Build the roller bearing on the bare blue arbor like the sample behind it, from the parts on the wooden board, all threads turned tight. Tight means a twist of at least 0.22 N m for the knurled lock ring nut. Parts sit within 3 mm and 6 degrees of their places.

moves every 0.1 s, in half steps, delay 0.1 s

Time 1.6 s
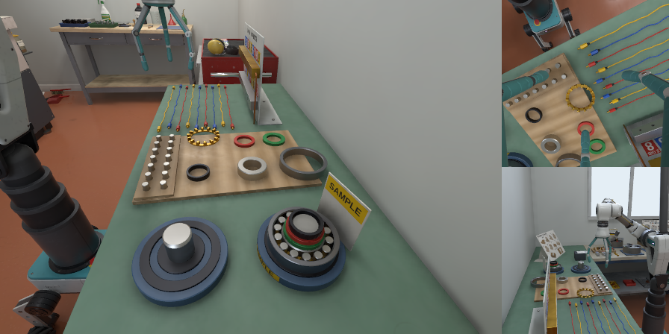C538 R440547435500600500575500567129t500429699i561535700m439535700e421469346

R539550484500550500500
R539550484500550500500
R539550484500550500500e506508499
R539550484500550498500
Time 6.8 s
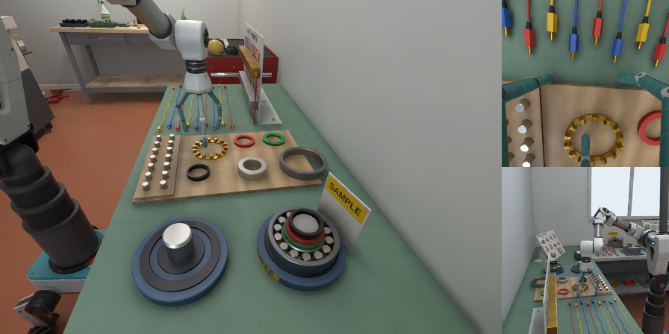C538 R461599427500600500596500473125t500437699i555531699m431540700e430485351

R500458498
R510448475e491474471
R522452445500502500500
R534472420500504500500
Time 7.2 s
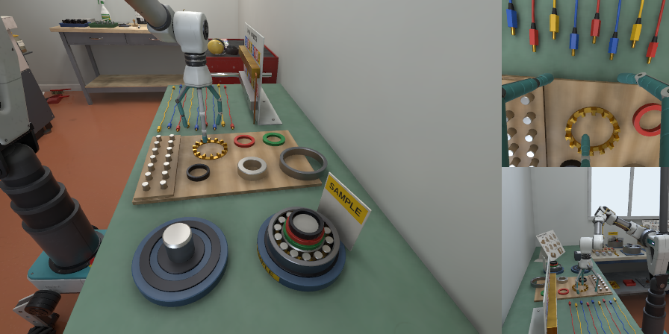C538 R462593425500600500596500473125t500437699i555531699m431540700e429482349

R541494408500506500500
R536520419500506500500
R525538442
R513544470e512522489
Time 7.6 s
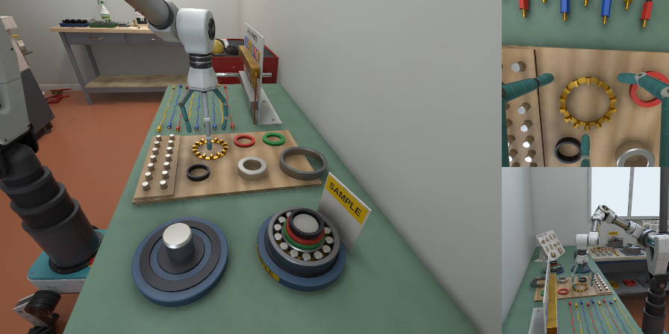C538 R468593411500600501596501470125t500437699i555531699m431540700e429481338

R505540488
R500526498
R496512501500502498500
R497502503
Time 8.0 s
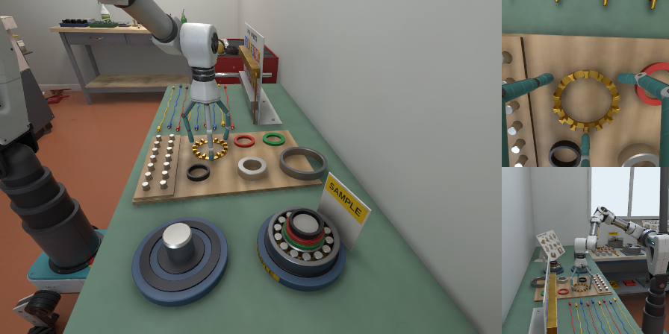C538 R470599408499600500595501470125t500437699i555531699m431540700e430483337

hold
hold
hold
Rt500509500i492495500m506497500
hold
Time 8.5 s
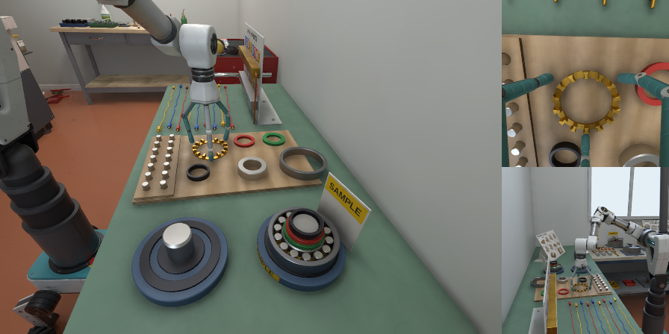C538 R470599409500600500595500469125t500437699i555531699m431540700e430483337

Rm506497500
Rm505496500
Ri497499500m506495500
Ri496499500m508494501
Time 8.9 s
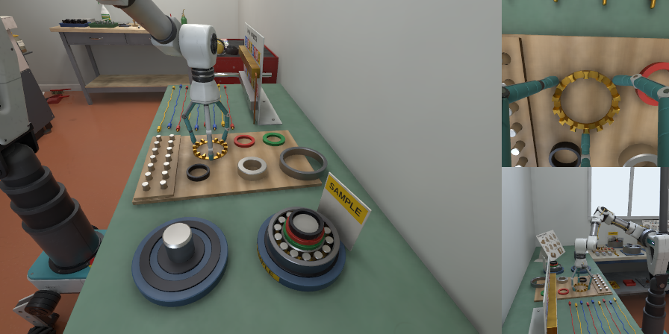C538 R470599409500600500595500469110t500446699i548527699m436537699e430483337

Ri494499500m510494501
Rt500502500i493499500m512494501
Ri491499500m513495501
Rt500503500i490499500m513496501
Rt500504500i489499500m513497501
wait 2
R498476500
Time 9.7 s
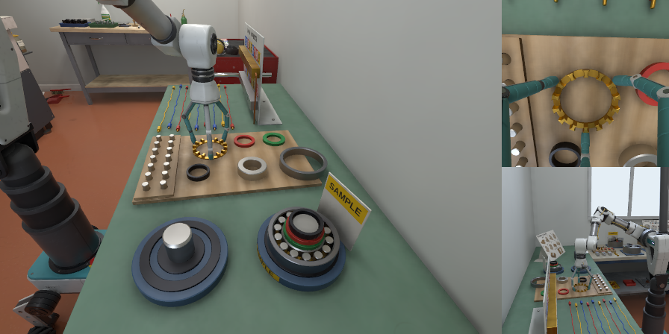C538 R469599409500600500595500469108t500446699i548527700m438536699e430483337

R500452498
R499420488500498500500
R496400468e478460458
R496402433498496500500e469454431
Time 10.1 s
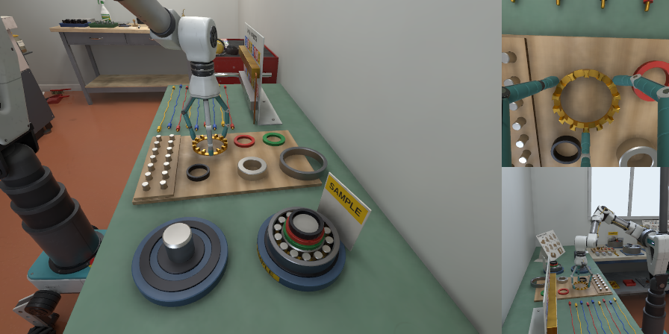C538 R470594408500600500595500469108t500447700i548527700m438536699e429481335

R496418398498494500500e465458408
R496446371498492500500e466474387
R496470357e466488378
R497486353500494500500e464498377
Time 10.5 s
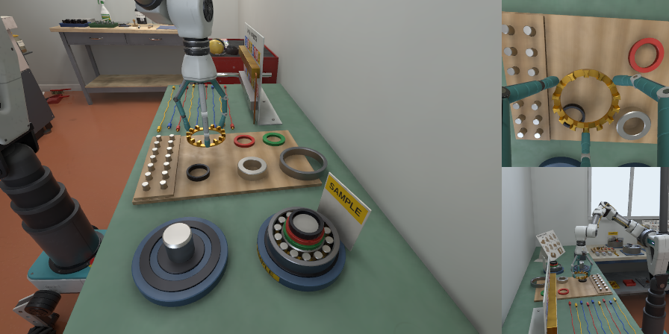C538 R469580394500600500596500472108t500447700i548528700m438536699e424474321

R497494353500494500500e461506380
R497496353500492500500
R495498353498492500500e459538372
R495496353498492500500e456552369
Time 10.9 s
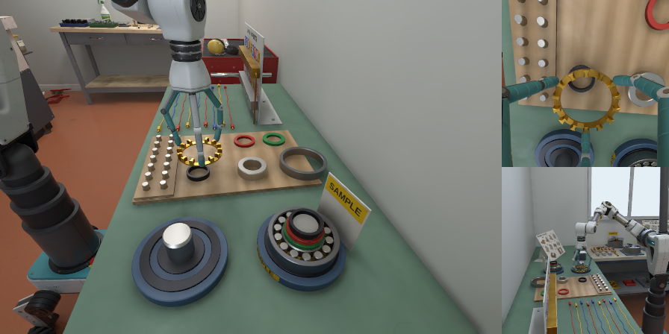C538 R469579370500600501597500476108t500447700i548528700m438536699e417473301

R495498351498494500500e453570367
R495496351498494500500e446566377
R495496353498494500500
R496498357498492500500e441568401
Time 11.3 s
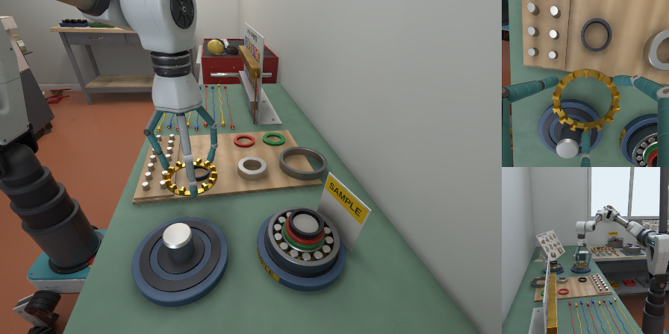C538 R469579345500600501598500480108t500447700i548528700m438536699e409483279

R496498365
R497504384498494500500
R497506410
R495506446
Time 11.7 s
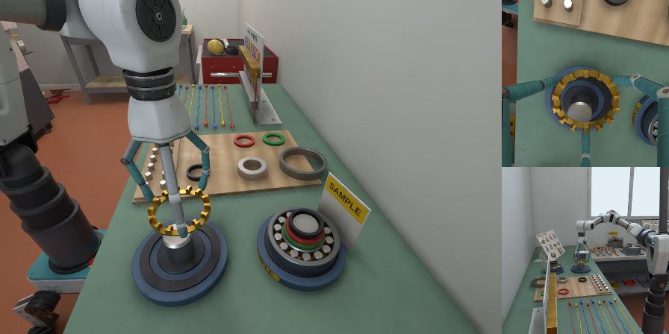C538 R469579322500600501599500483108t500447700i548528700m438537699e399492264

hold
hold
hold
hold
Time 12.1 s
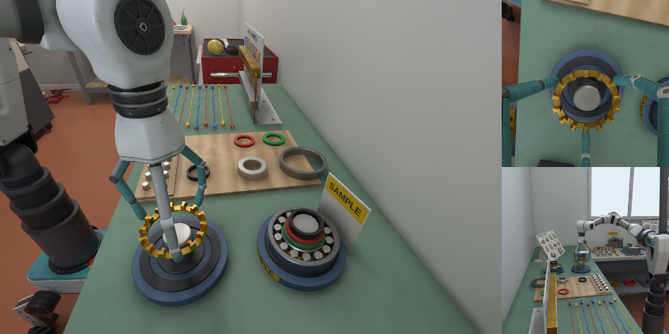C538 R469581315500600500599500485108t500447700i548528700m438536699e396495260

hold
R500514502
R500534502
R502552501e510542491
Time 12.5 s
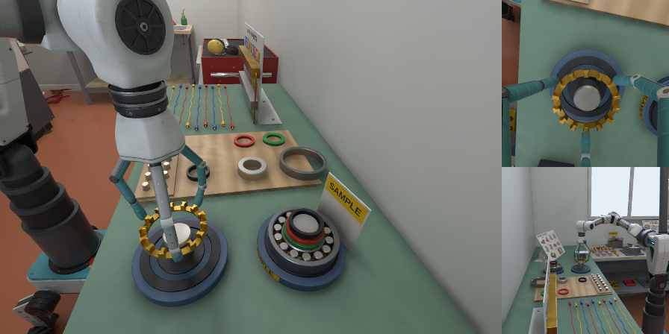C538 R469581315500600500599500484108t500447700i548528700m438537699e396495261

R502558500
R500554500
R498548500500500498500
R497538503
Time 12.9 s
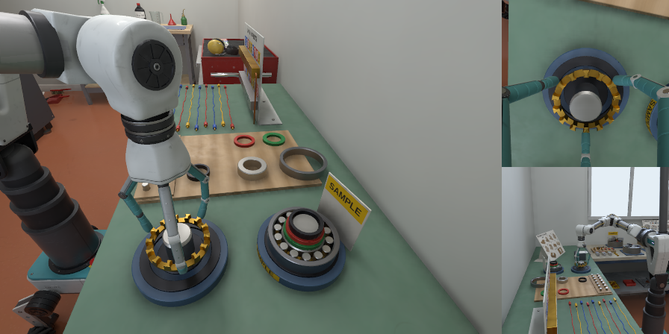C538 R469590315499600500599501484108t500447700i548528700m438537699e398501260

R497528503
R499518502
hold
hold
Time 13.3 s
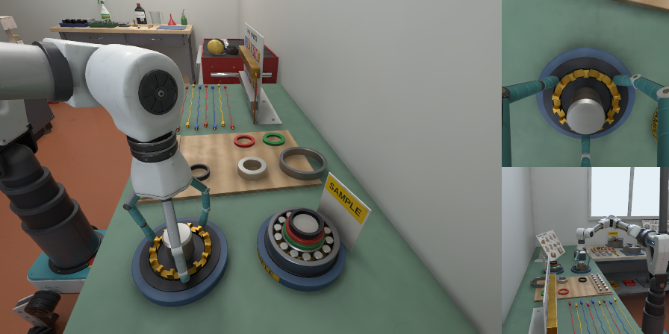C538 R469596315500600500599500485108t500447700i548528700m438536699e399503259

hold
Rt500499500i499499500m502499500
Rt500499500i499500500m501500500
Ri500501500m500501500
Rt500499500i501501500m500501500
Rt500498500i501501500m499501500
Ri502502500m498501500
Rt500493500i506504500m495503500
Rt500485500i512507500m491505500
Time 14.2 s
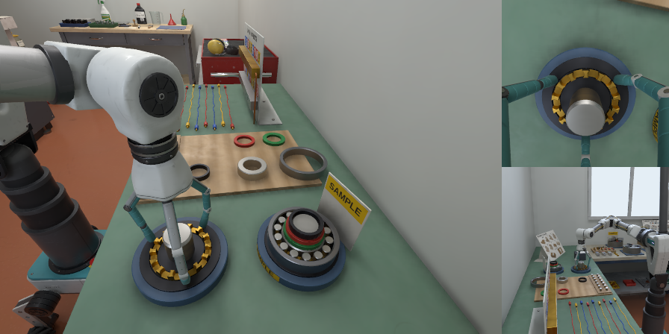C538 R469597315500600500599500484112t500444700i549528700m436538699e399504259

Rt500483500i514508500m490505500
Rm494503500
Rm499500500
Rm502498500
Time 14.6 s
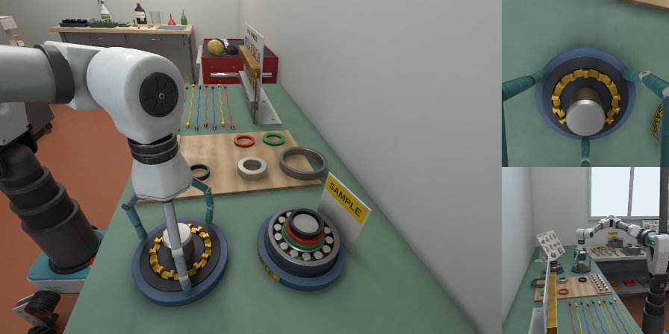C538 R469597315500600500599500484143t500426700i564537700m425543699e399504260

Rm504498500
Rm504498500
Rm504498500
Rm503498500
R498494500m504498500
R498474500m504498500
R498450500
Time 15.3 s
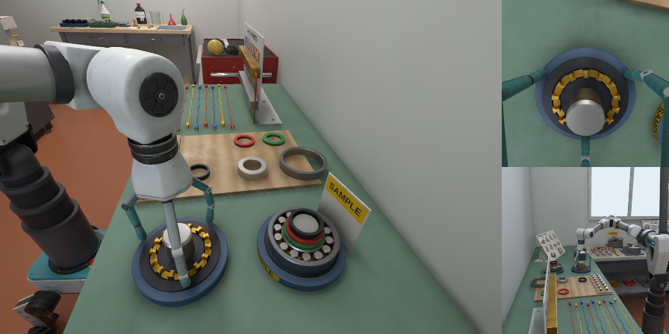C538 R469597315500600500599500485139t500426700i565537700m432539699e399504260

R497430503e490476500
R497426503
R497444503
R499468502
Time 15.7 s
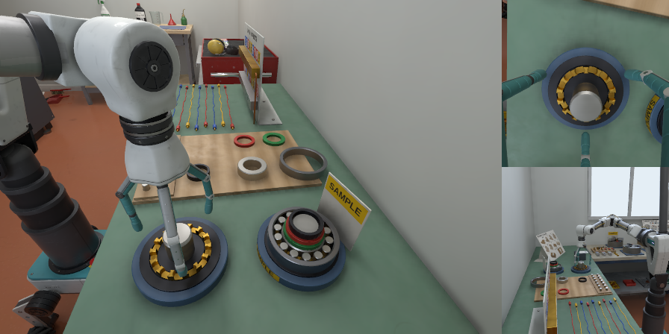C538 R469588315500600500599500484137t500426700i565537700m435538699e397500259

hold
hold
hold
R499486502t500505500i496498500m505497500
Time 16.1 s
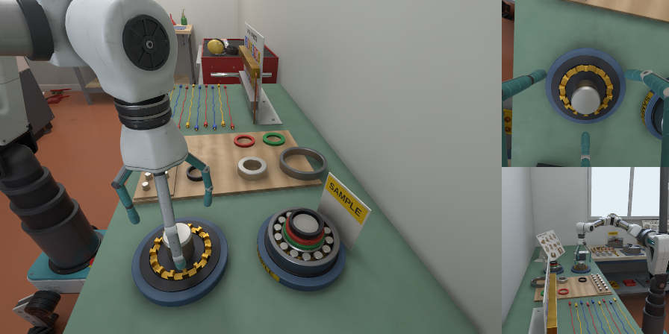C538 R469584315500600500599500484137t500426700i565537700m435538699e397499260

R495474505t500511500i491495500m510494500
R488464526500502500500t500512500i491495500m511493500
R475462551500506500500t500512500i491494500m511493500
R464472581500508500500t500512500i491494500m511494500e515474521
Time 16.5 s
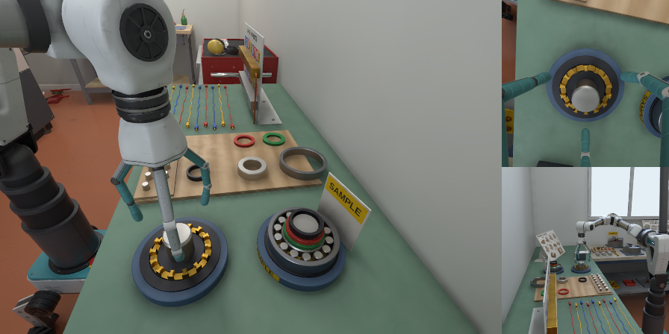C538 R469582315500600500599500484118t500435700i557533700m444533699e396498260

R455482602500512500500t500512500i490494500m511494500e524472529
R448492616500512500500t500512500i490495500m511494500e529468536
R443498621500514500500t500512500i490495500m511494500e535472541
R445502622500512500500t500512500i490494500m510494500e538470546
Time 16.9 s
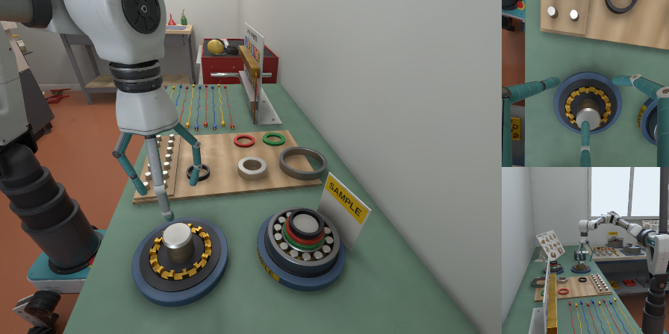C538 R463578330500600500598500479089t500450700i546526700m457525699e400493264

R445508620500512500500t500512500i490494500m510494500
R451524611502512501500t500512500i490494500m510494500
R457540593502512501500t500512500i489494500m510494500
R468554565502512501500t500512500i489494500m510494500
